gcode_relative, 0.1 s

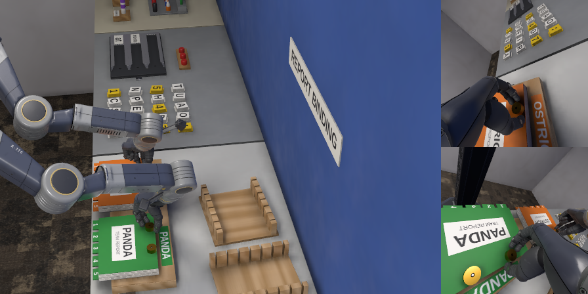R 510 -103 932, 0 0 -100, -65 76 -1, 30, tips 15 24 125, 24 69 126, 6 69 126, -10 40 66, -22 39 59. L 507 157 932, 1 0 -100, 35 -94 0, 30, tips 16 -24 124, 24 -69 125, 6 -69 126, -10 -40 66, -21 -39 59. Base. Camera 520 -1451 2135, 11 81 -58, 99 -14 0

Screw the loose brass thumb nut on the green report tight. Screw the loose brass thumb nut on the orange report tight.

T1 G91 G1 X-0.1 Y-0.4 Z0.0 A0.0 B0.0 C0.0 S30.3
